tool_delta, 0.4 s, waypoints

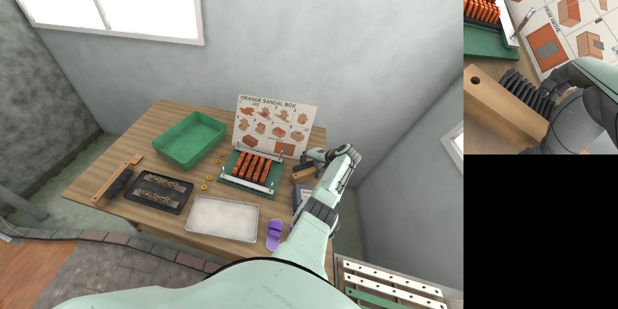R 407 767 596, 9 100 4, -36 0 93, 91, tips 19 1 148, 31 110 150, 8 112 150, -14 49 79. Base. Head 28 48. Camera 813, 0 74 67, 100 0 0

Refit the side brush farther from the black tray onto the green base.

R500500502500500500495t500505500i500496500m500495500r500500500 B500500500
